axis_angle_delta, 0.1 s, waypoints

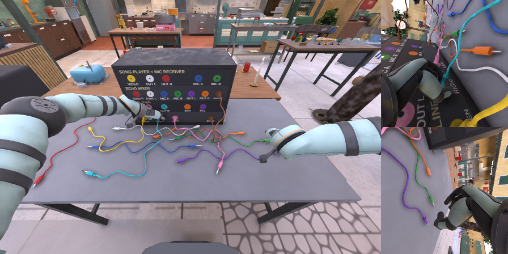R 478 -333 118, 7 -52 -85, 100 4 6, 14, tips 14 21 90, 14 58 91, 5 37 62. L 698 174 49, 50 -5 -86, 0 100 -5, 2, tips 17 -29 89, 16 -48 92, 6 -38 53. Base. Head 0 35. Camera 173 -1 522, 70 0 -71, 0 -100 0

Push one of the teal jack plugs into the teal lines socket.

right position: 0.0 0.1 0.0; rotation: -0.45 -0.02 0.89 0.5; gripper: 1.4; thumb: 0.0 0.0 0.0; index: 0.0 0.1 0.0; middle: 0.0 0.0 0.0
left position: 0.0 0.1 0.1; rotation: -0.09 -0.57 0.82 0.4; gripper: 0.5; thumb: 0.0 0.3 0.0; index: 0.0 -0.3 0.0; middle: 0.0 0.0 0.1
base: 0.0 0.1 0.0
head: -0.9 -0.5
